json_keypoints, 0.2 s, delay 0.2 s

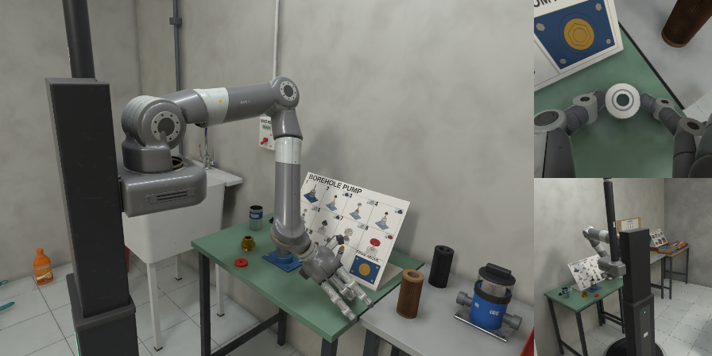R 551 -211 24, 63 -31 -71, -40 -92 4, 43, tips 0 -35 176, 30 120 161, 0 31 178, -30 120 161. Base. Camera -174 -838 659, 53 79 -30, 84 -55 4
{"arm": {"points": [475.3, -173.8, 109.9, 563.4, -181.8, 22.9, 538.6, -239.3, 25.7], "thumb": [0.0, -34.6, 175.9], "index": [30.3, 119.7, 161.4], "middle": [0.0, 31.4, 177.7], "ring": [-30.3, 119.9, 161.1]}, "base": [0.0, 0.0, 0.000]}

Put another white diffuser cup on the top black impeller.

{"arm": {"points": [472.7, -169.9, 137.6, 558.6, -181.7, 51.3, 541.3, -226.0, 53.2], "thumb": [0.0, -25.7, 173.8], "index": [30.3, 107.3, 170.3], "middle": [0.0, 20.0, 175.1], "ring": [-30.3, 107.2, 170.4]}}
